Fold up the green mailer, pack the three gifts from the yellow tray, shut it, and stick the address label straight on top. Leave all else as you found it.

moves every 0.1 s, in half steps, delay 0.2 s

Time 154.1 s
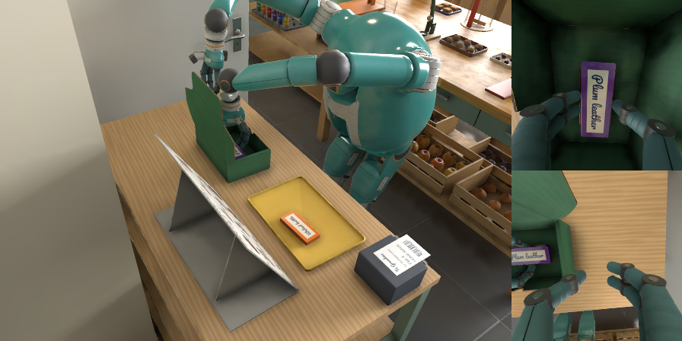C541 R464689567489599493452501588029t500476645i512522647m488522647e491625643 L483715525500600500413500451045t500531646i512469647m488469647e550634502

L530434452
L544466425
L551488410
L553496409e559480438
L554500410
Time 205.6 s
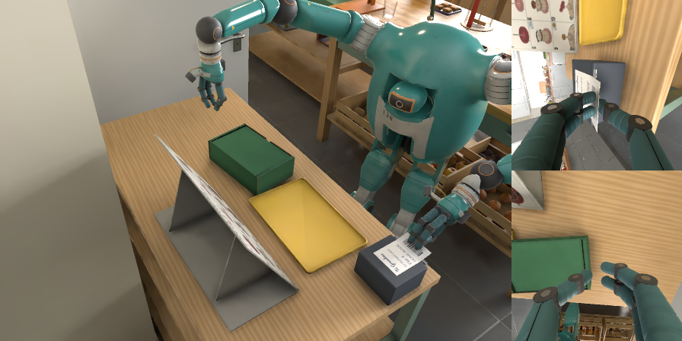C541 R469680531500600500435500576011t500485646i512514647m488514647e522627583 L600707418429554455546584529000t500506645i512491646m488492646e708642448

L500494500
L500484500
L500466500
L501450502
L501432502
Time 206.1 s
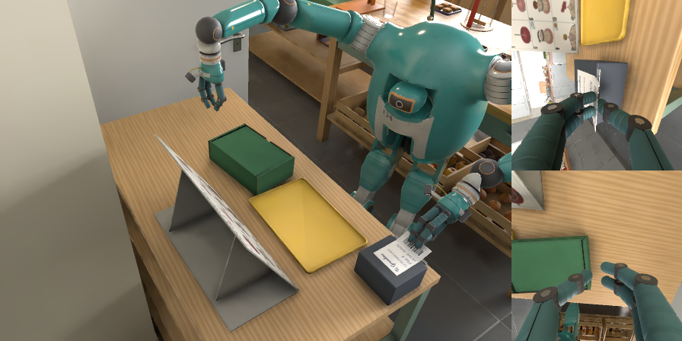C541 R469680531500600500435500576011t500485646i512514647m488514647e522627583 L600705417429555455546584529000t500506645i512492646m488492647e709641449

L499424503i500508497m500508497
L487424513
L472434528500498500500
L451456547499496503500
L436480561e439492483
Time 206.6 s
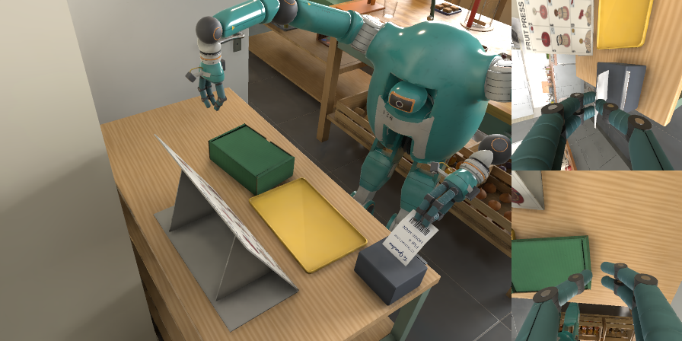C541 R469680531500600500435500576011t500485646i512514647m488514647e522627583 L598686419429554455546584529000t500505645i512492646m488493647e711633452

L428496568498498504500e422494481
L428498570498496504500
L428502570498496504500
L429502569
L429500569499498503500
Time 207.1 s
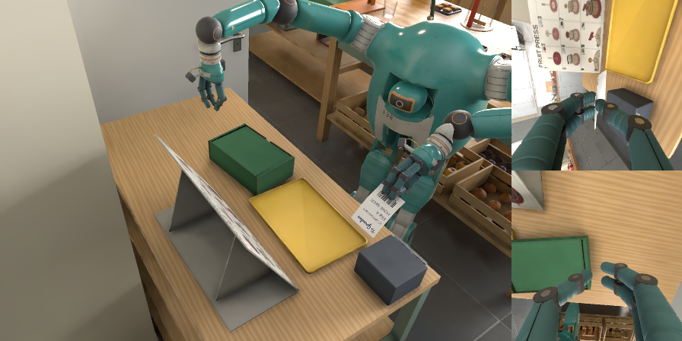C541 R469680531500600500435500576011t500485646i512514647m488514647e522627583 L581682436429552452543585529000t500505645i512492646m488493647e694631448

L429500569498496504500
L429500569498496504500e394504513
L429500569e398498523
L429500569499498503500
L429500569498496504500
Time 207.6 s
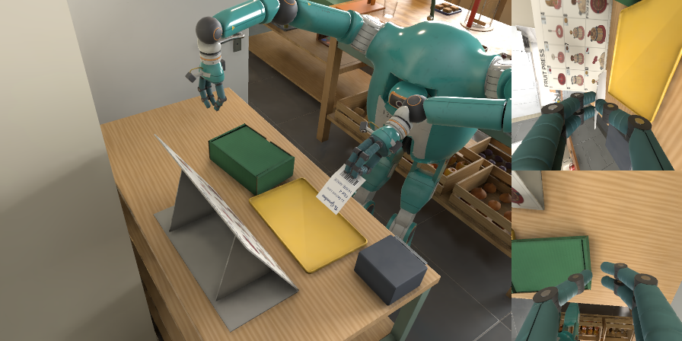C541 R469680531500600500435500576011t500485646i512514647m488514647e522627583 L563682453430550449541587529000t500505645i512492646m488493647e667633448

L429504569
L429500569499498503500
L430500571498496504500
L432500570
L429500569498498501500t500493497i500508496
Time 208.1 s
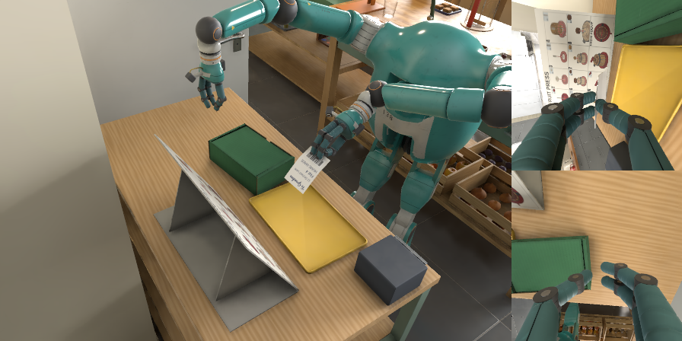C541 R469680531500600500435500576011t500485646i512514647m488514647e522627583 L542683473430548446538588529000t500505645i512492646m488493647e641635457

L429500569499498503500
L431502568498496504500
L431502568
L429500569498498504500
L430500571498498504500
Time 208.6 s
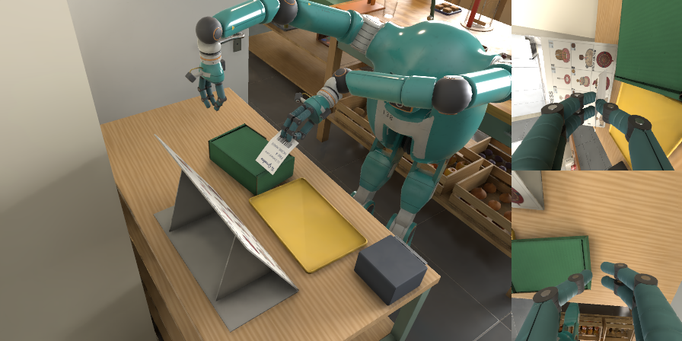C541 R469680531500600500435500576011t500485646i512514647m488514647e522627583 L523683492431545443535589528000t500505645i512492646m488493647e620638476

L432502570499498503500
L435504566499498503500
L452522549
R501500497 L474542531498498501500
R509506483 L497548518
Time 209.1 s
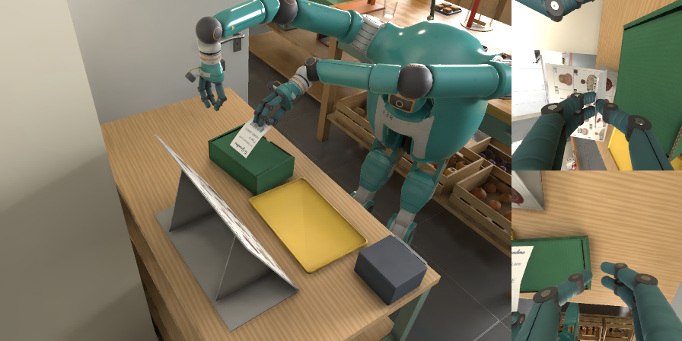C541 R469680531500600500435500576011t500485646i512514647m488514647e522627583 L504684510432543441532590528000t500505645i512492646m488493647e606643501

R518510468 L511546515
R526514454 L517542513
R533518446 L517538513
R534522443 L513530511
R535522445 L510522508
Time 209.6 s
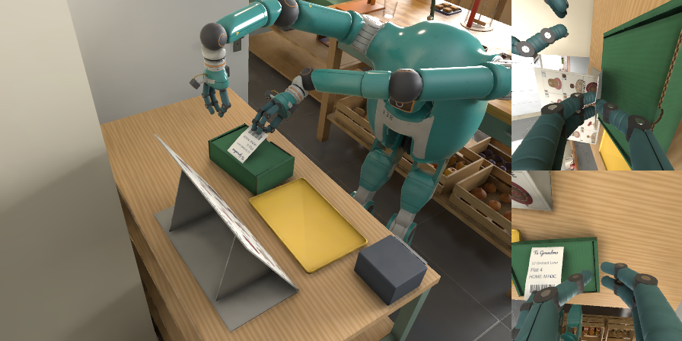C541 R473682523500600500435500576011t500485646i512514647m488514647e523627579 L505696516432542440532591528000t500505645i512492646m488493647e603651508

R538526445 L505514504
R540530449
R540534453
R539534456
R533530465
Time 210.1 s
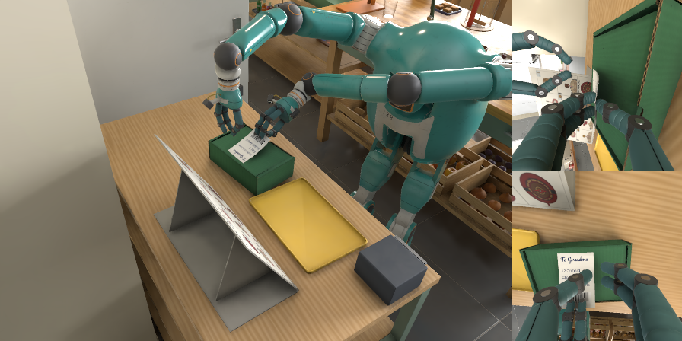C541 R483690509501600500435500576011t500485646i512514647m488514647e525630571 L507700517432542440532591528000t500505645i512492646m488493647e603653509

R526524473500498500500
R514512485
R504504495
hold
hold
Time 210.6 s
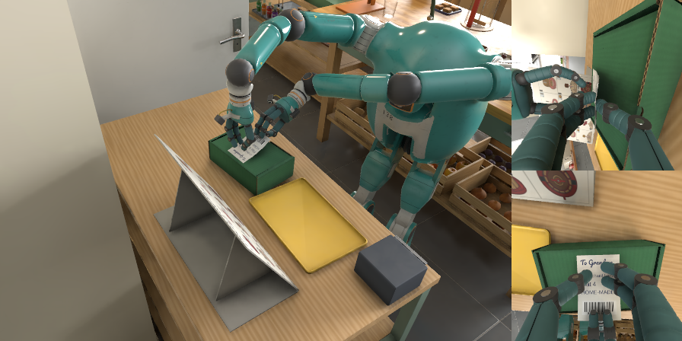C541 R490696501500600500434500575011t500485646i512514647m488514647e527633566 L507700517432542440532591528000t500505645i512492646m488493647e603653509

hold
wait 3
R502508499
R505518497
R504526495
R501528497
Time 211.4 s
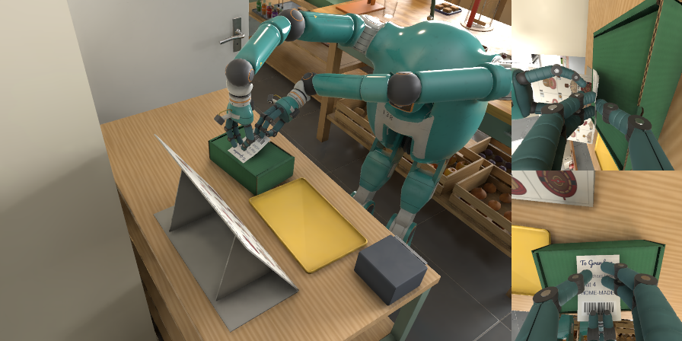C541 R490696501501600500434500575011t500485646i512514647m488514647e527633566 L507700517432542440532591528000t500505645i512492646m488493647e603653509

R500526500
R501524502
R500520500
R500526500e501504497
R498526501 L501500502
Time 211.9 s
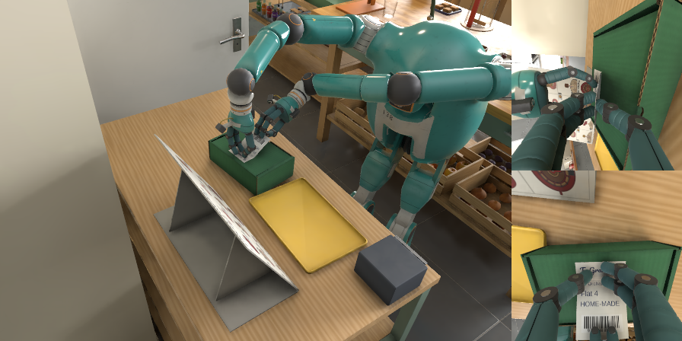C541 R491702501500600500434500575011t500485645i512514647m488514647e526635566 L507700517432542440532591528000t500506645i512492646m488493647e603653509

R498526501
hold
Rt500498501
L496502498
hold
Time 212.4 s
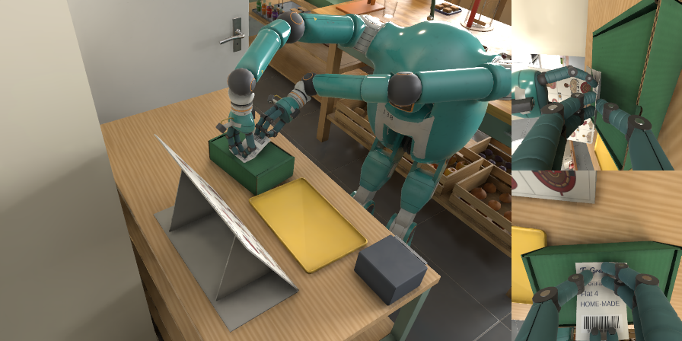C541 R491702501500600499434501575011t500486645i512514646m488514647e526635566 L507700517432542440532591528000t500506645i512493646m488493647e603653508

hold
Rm500501500
Rt500498502i500500502 Lt500494497i500506497
R498530501 Lt500498499i500503499m500503499
R498534501 Lt500501500i500499500m500499500
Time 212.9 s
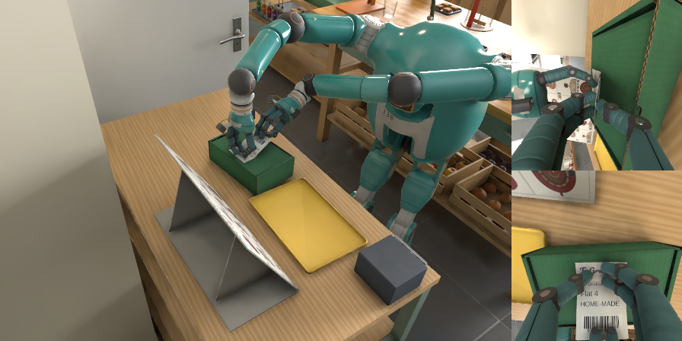C541 R491702501500600499434501575011t500486645i512514646m488514646e526635566 L507700517432542440532591528000t500506645i512493646m488493647e603654508

R498536501t500497502 Lt500502500i500498500m500498500
R498540501 Lt500503500i500496500m500496500
L498498501t500504500i500495500m500495500
L502494503t500509500i500493501m500493500
Rt500496502m500499500 L504492507t500508499i500495501
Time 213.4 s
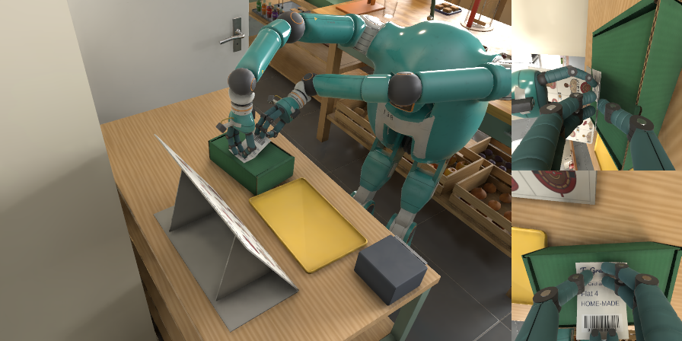C541 R491702500499600498434501576011t500486645i512514646m488514646e526635566 L507700517432542440532591528002t500509646i512491646m488490647e603654508

L509490511t500506498
L515488517t500501497
L524484525t500496497
R497540502 L532480539t500493496
Rt500493504i500503503 L536476541502502499500t500492496
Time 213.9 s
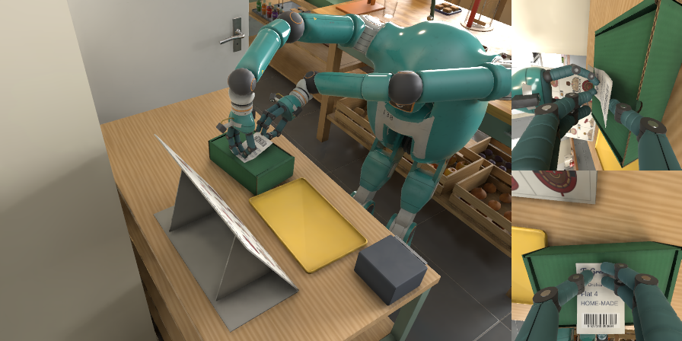C541 R491703500500600498434501575008t500487644i512512646m488513646e526634566 L509698518432542439531591528023t500524647i512485647m488484647e603652508

Rt500492504i500505503m500504502 L525482531t500491497
Rt500491504
Ri500507504 L496502498t500496500
Rt500490504m500503501 Lt500498500
Ri500508504 L496502498t500499501
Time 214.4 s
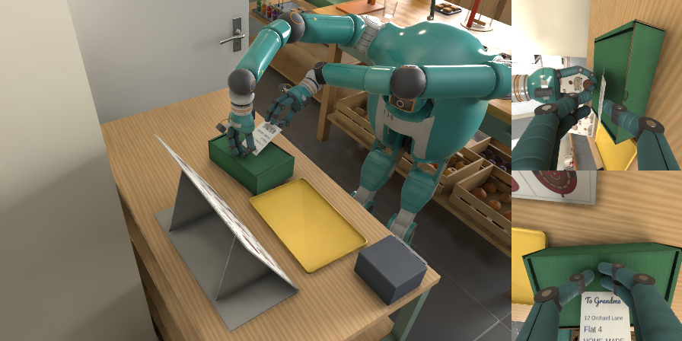C541 R491703500499600498434501575006t500488644i512510646m488512646e526635566 L516694525432542440532591528013t500515643i512485647m488484647e604648507

Rt500489504i500509504m500504502 Lt500501501
R500532504t500486504i500512504m500506502 Lt500504502i500505500m500506500
R499518505t500485504i500513504
R497498506t500484504i500515504m500507502 Lt500504501i500505500
R497472506t500485504i500515504m500507501 Li500505500m500506500
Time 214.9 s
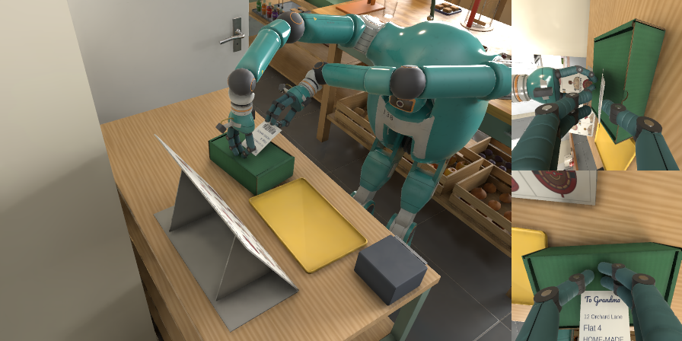C541 R491703500499600498434501575007t500487645i512510646m488513646e526635566 L516695525432542440532591528012t500515645i512487647m488486647e604648507

R492452510i500511502m500501500 Lt500501500i500505500m500506500
R482446520t500505499i500498499m500498499 Li500505500m500506500
R473460532t500510497i500493497m500497499 Lt500495498i500503498m500504498
R464468537t500510497i500492497 Lt500484494i500510495m500510494
R463472536 Lt500475488i500517490m500516490
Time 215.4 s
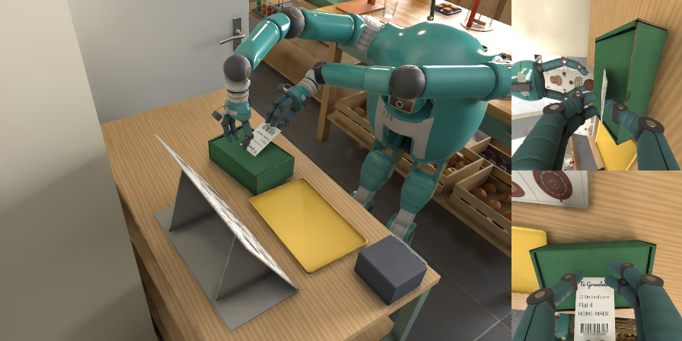C541 R488693504500600500434500575029t500475648i512523649m488518647e526631567 L515694524432542440532591528007t500518645i512494647m488494647e604647507

R472478531i500497499m500499500 Lt500474486i500518489m500518489
R480486521 Lt500477487
R490494511i500499500 Lt500477487i500519490m500519490
hold
hold
